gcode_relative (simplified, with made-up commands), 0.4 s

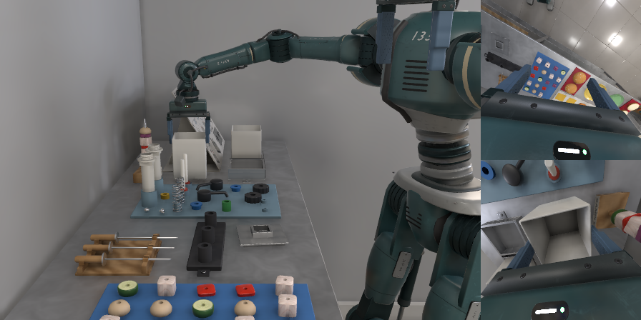R 520 -493 999, -1 -1 -100, 98 -22 0, 99. L 352 347 1294, 0 0 -100, 0 100 0, 110. Base. Camera 763 942 1341, -26 -93 -27, -96 27 0

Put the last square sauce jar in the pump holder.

T1 G91 G1 X-19.7 Y14.1 Z48.8 A0.2 B-0.3 C-0.8 S93.5
